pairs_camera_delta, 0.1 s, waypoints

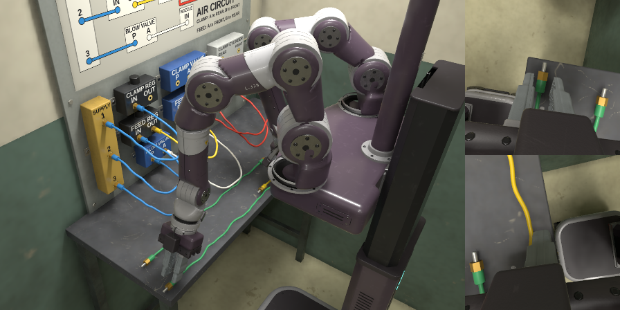R 197 34 1410, 22 54 81, 81 36 -46, 0. L -147 289 1005, -26 93 25, -82 -35 45, 23. Base. Camera 1693, 3 -81 -59

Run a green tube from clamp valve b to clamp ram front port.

R: position x=+0 y=+3 z=+2 rotation rx=+0.2 ry=-0.2 rz=+0.2 grip=+22 | L: position x=+0 y=+7 z=+5 rotation rx=+0.5 ry=+0.3 rz=+0.3 | base forward=+1 left=+0 turn_left=-0.1
